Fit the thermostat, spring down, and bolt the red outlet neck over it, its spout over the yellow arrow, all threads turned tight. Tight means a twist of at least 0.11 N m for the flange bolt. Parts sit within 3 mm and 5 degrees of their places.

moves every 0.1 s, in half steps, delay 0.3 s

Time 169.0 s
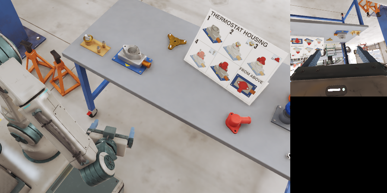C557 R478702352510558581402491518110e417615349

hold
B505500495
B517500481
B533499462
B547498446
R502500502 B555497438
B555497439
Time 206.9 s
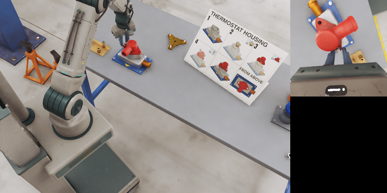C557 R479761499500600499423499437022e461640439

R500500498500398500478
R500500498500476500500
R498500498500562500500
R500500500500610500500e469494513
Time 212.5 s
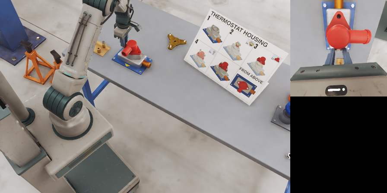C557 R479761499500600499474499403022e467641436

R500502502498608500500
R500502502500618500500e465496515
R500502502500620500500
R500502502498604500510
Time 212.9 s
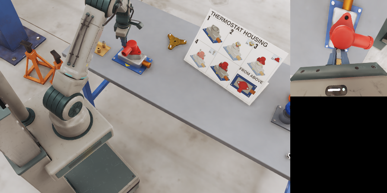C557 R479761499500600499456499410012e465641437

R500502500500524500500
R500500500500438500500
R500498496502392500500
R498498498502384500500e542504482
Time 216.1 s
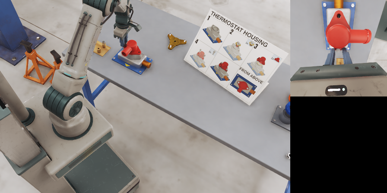C557 R479761499500600499474499403022e468641436

hold
hold
R500500500498548500478
R500502502498594500500
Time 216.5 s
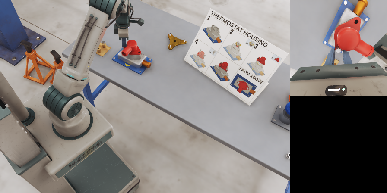C557 R479761499500600499506499400022e471642435

R498500502498616500500e465494515
R500502502500616500500
R500502502500618500500
R502502502500602500510
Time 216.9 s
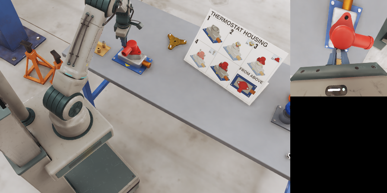C557 R479761499500600499455499411012e466641437

R500502500500524500500
R500500498500440500500
R498498496500394500500e538504482
R498498496500384500500
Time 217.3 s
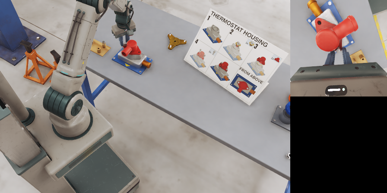C557 R479761500500600499413500451022e460641440

R500498496502382500500
R500498496502398500478
R500500498500476500500
R500502502498560500500e485498510
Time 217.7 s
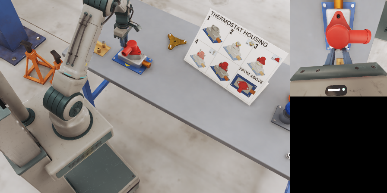C557 R479761499500600499474499403022e468641436

R500502500498608500500
R500502500498620502500
R502502500498622502500
R502504500498606500510
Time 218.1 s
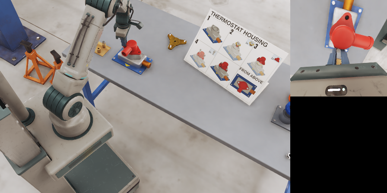C557 R479761499500600499456499410012e466641437

R500502498498528500500
R498502496500442500500e523504492
R500500498502394500500
R500500498502384500500
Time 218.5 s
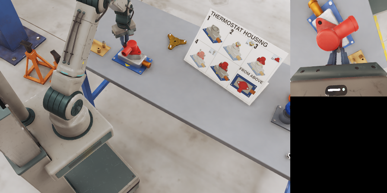C557 R479761500500600499413499450022e460641440

R498498498500384500500
R498498496500398498478
R500500498500476500500e512502495
R500502498500562500500
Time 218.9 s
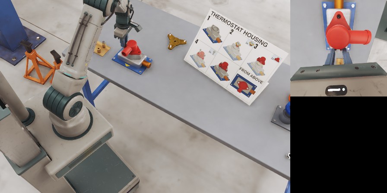C557 R479761499500600499474499403022e468641437

R500502500498610500500
R500502500498620500500
R502502500498620502500e465498515
R502502500500604502510
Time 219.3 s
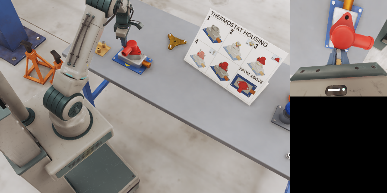C557 R479761499500600499456499410012e466641437

R500502498500528500500
R498500498500442500500
R498500496500394500500e537504484
R500500498500384500500
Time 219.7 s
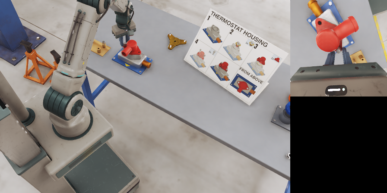C557 R479761500500600499413499450022e460641440

R500498498502384500500
R500498498502400500478
R500500498500476500500e512502495
R498500500498560500500
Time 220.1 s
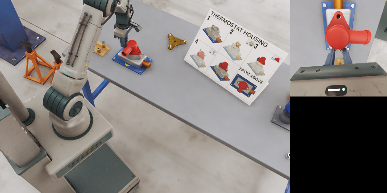C557 R479761499500600499474499403022e468642436

R500502500498608500500
R500502500498618500500
R500502500498620500500
R500502500498606500510e471498515
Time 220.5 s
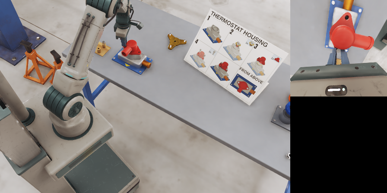C557 R479761499500600499456499410012e466641437

R500502498500528500500
R498502498500442500500
R500500498500394500500
R498498498500384500500
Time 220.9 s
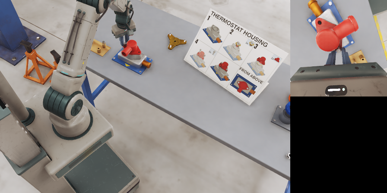C557 R479761500500600499413500450022e461641440

R498498496500382500500
R500498496502398500478e536508482
R500500498500476500500
R500500500500562500500
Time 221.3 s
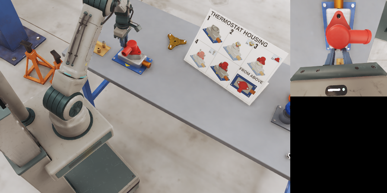C557 R479761499500600499474499403022e467641437

R498500504498608500500
R502500504500618500500
R504502504500618500500e469496515
R502502498498602500508
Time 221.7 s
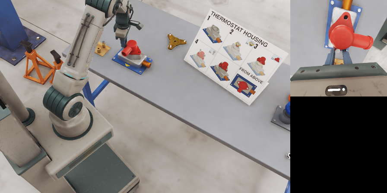C557 R479761499500600498455499411022e465641437

R500500496500524500500
R498500498500438500500
R500498498500392500500
R500500496500382500500
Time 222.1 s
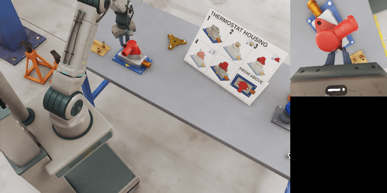C557 R479761500500600499413499451022e460641440

R498500496502382500500
R500498496502398500478e538508482
R500500500500476500500
R500500502498562500500
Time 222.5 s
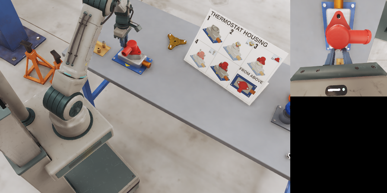C557 R479761499500600499474499403022e467641437

R500502500498610500500
R500502500498618502500
R502502500498620502500e467496515
R502502498498606500510
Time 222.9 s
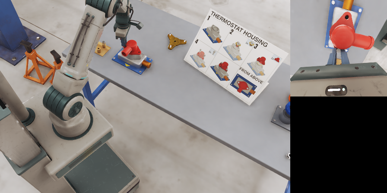C557 R479761500500600499456499410012e465641437

R500502498500528500500
R498500498500442500500
R500500496500394500500e537504484
R498500496502384498500
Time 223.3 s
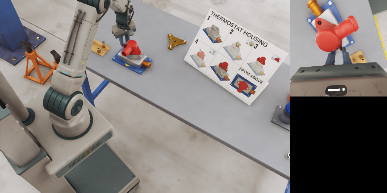C557 R479761500500600499411499454022e461641440

R498498496502384500500
R500498498500392500500
R502500498500430500500
R500500500500472500500
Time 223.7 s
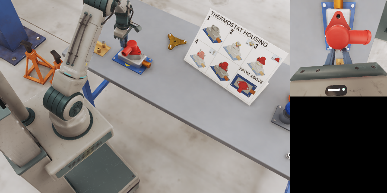C557 R479761499500600499474499403022e467641436

hold
hold
R500502502500546500478e490500505
R500502504500594500500
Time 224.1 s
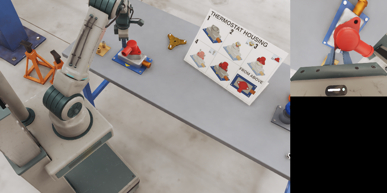C557 R479761499500600499505499400022e470642435

R500500502498616500500
R500502502498618500500
R502502502498618500500
R502502502500602500510e473498513
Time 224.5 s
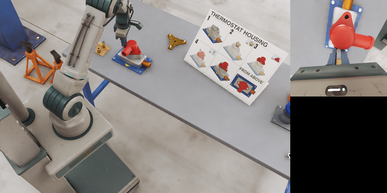C557 R479761500500600499455499411012e466641438

R500500500500524500500
R500500498500438500500
R500498496500392500500
R500498496502384500500
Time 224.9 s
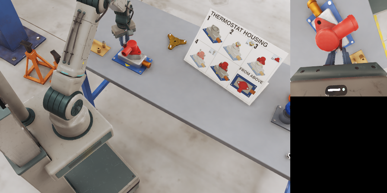C557 R479761500500600499413499451022e461641440

R500498496502384500500
R500498496500398500478e538508482
R500500498500476500500
R500500502500562500500
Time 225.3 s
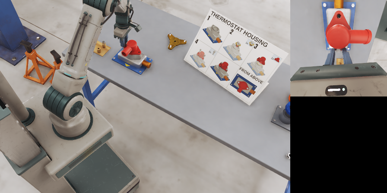C557 R479761499500600499464499407022e466641437

R500502502498608500500
R502502502498618500500
R502502502498620500500e466496517
R502502500500604500510
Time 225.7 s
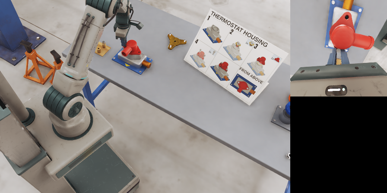C557 R479761500500600499456499410012e466641437

R500502498500526500500
R498502498500440500500
R500498498500394500500
R500498498502384500500
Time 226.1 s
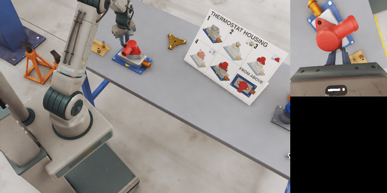C557 R479761500500600499413499451022e461641440

R498498496502382500500e542506480
R500500496500398500478
R502500498500476500500
R500500500498562500500
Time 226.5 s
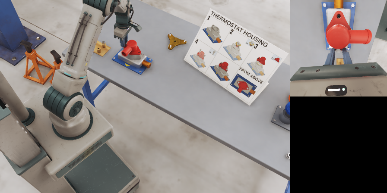C557 R479761499500600499474499403022e468642436

R500502502498608500500
R500502502498618500500e463494516
R500502502500620500500
R502502500500606500510
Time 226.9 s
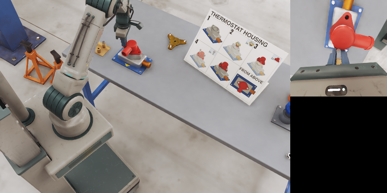C557 R479761499500600499456499410012e466641438

R500502500500528500500
R498500498500442500500
R500498496500394500500
R498498496500384500500e542506482
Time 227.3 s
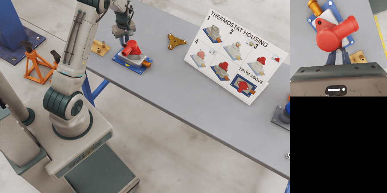C557 R479761500500600499413499450022e460641440

R498500498502382500500
R500500498502398500478
R500500498500476500500
R498500500498562500500
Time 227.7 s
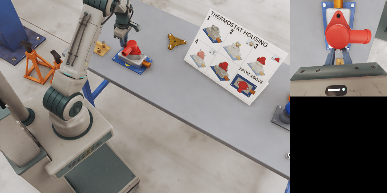C557 R479761499500600499474499403022e468642436

R500500502498608500500
R500502502498618502500e465496515
R502502502498620500500
R502502500498604500510
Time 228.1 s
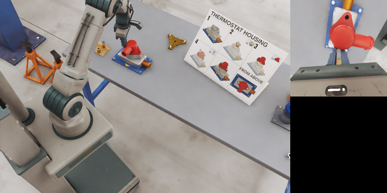C557 R479761499500600499456499410012e466641438

R500502498500526500500
R498500498502440500500e523502490
R500498498502394500500
R500498496500384500500
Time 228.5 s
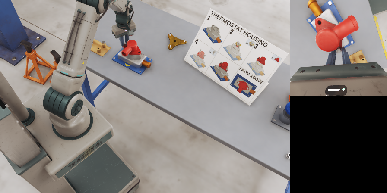C557 R479762500500600499413499450022e460641440

R498500496500384500500
R498500498500398500478e537506484
R500500500500476500500
R500500500500562500500
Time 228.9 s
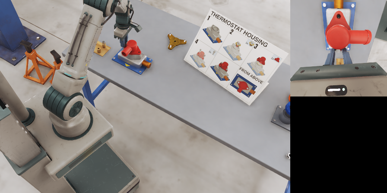C557 R479761499500600499474499403022e468642437

R500500502500608500500
R502500502498618500500
R502502500498620500500e465496515
R502502500498606500510
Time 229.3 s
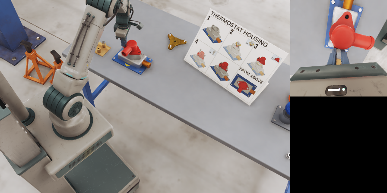C557 R479761500500600499456499410012e466641438

R500502498500528500500
R498500498500440500500
R500498496500394500500
R500498496502384500500
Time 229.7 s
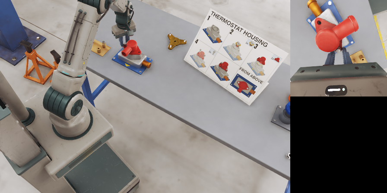C557 R479762500500600499413499451022e461641440

R498498498502384500500e540506480
R500498498502398500478
R502500500500476500500
R500502500498562500500
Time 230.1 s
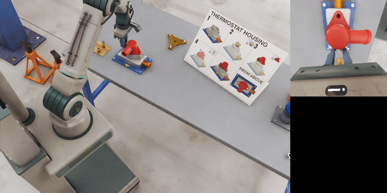C557 R479762499500600499474499403022e468642437

R500502500498608500500
R500502502498618500500e466496517
R500502500498620500500
R500502500498604500510
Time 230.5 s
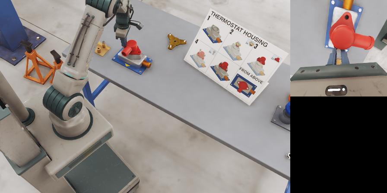C557 R479761499500600499456499410012e466641438

R500502498500526500500
R498502496500440500500
R500500496500394500500
R498500498500384500500e542506482
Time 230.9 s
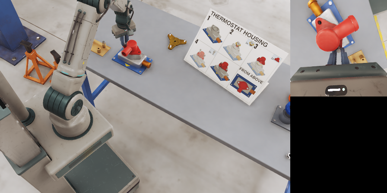C557 R479762500500600499413499450022e460641440

R498498498502384500500
R500498496502392500500
R500498498500430500500
R498500500500472500500
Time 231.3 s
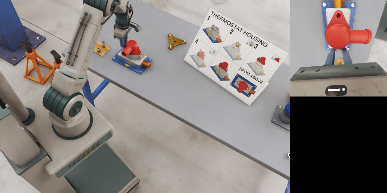C557 R479762499500600499474499403022e468642437

hold
hold
R502500500500508500500
R504500500498514500500
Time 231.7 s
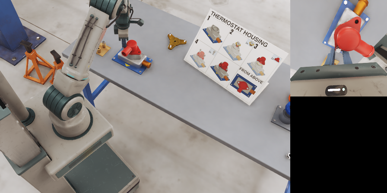C557 R479762499500600499506499400022e471642435

hold
R500500500500504500478
hold
hold
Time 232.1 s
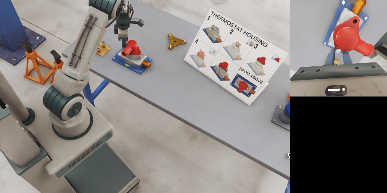C557 R479762499500600498499498400022e470642436

hold
R500500498500502500500
R500500498500516500500
R500500498500532500500
R500500500500542500500
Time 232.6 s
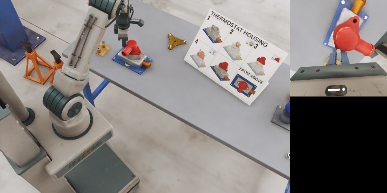C557 R479762499500600499499499400012e470642436

R500500500500542500500
R500500500500542500500
R500500500500542500500e492500503
R500500500500542500500
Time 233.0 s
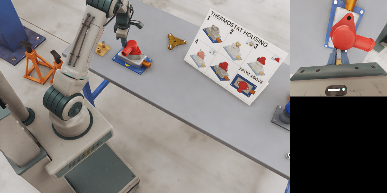C557 R479762499500600499473499404012e467642437

R500500500498542500500
R500500500498542502500
R502500500500542502500
R502500500500542500500
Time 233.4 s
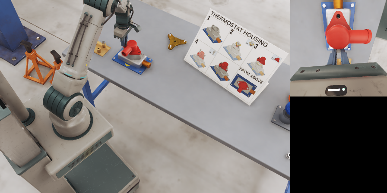C557 R479762500500600499446499416012e465641438

R502500500500542500500
R502500500500542500500
R502500500498540500500
R502500500498540500500
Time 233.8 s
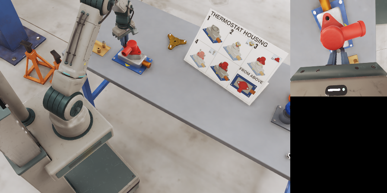C557 R480761500500600499423499436012e463641439

R502500500500532500510
R500500498500480500500
R498500498500420500500e529502489
R498500498500388500500
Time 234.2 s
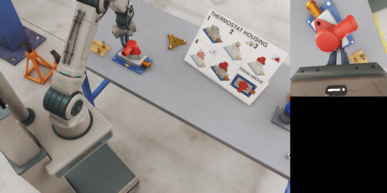C557 R480761500500600499409499459022e460641440

R500500498502384500500
R498498496502384500500
R498498496502394500478e536508480
R500500498500446500500
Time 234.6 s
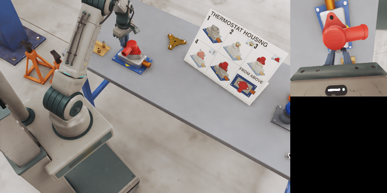C557 R480762499500600499454499411022e466642438

R500500498500506500500
R500500500498538500500
R500500500498544500500
R500502500500544500500
